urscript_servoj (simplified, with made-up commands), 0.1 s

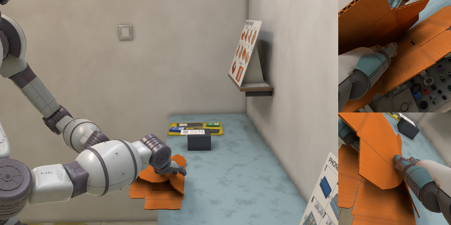R joints 46 45 -39 98 70 -54 -33, 668 -192 770, 6 6 -100, 51 85 8, 33, tips 70 130 90, 38 177 119, 6 189 126. L joints 43 31 -65 112 -11 -65 64, 583 -22 719, 24 -5 -97, -95 20 -24, 35, tips 73 -128 92, 37 -177 119, 6 -190 126. Torso joints 496. Base. Camera 504 -1457 1388, 14 96 -24, 99 -15 -3
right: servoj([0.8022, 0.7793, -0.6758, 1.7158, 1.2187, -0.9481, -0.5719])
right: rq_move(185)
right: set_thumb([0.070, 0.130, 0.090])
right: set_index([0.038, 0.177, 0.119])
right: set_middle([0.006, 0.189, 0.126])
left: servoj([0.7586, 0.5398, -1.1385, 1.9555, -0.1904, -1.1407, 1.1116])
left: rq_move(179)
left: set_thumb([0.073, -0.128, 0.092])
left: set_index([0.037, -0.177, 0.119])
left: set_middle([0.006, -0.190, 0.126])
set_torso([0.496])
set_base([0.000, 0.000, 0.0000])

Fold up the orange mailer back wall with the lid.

right: servoj([0.7944, 0.7793, -0.6836, 1.7156, 1.2141, -0.9409, -0.5830])
right: rq_move(181)
right: set_thumb([0.072, 0.128, 0.092])
left: servoj([0.7785, 0.5306, -1.1294, 1.9308, -0.0850, -1.1782, 1.0871])
left: rq_move(211)
left: set_thumb([0.073, -0.127, 0.092])
left: set_index([0.037, -0.178, 0.119])
left: set_middle([0.001, -0.168, 0.146])
set_torso([0.495])
set_base([0.000, 0.000, 0.0002])
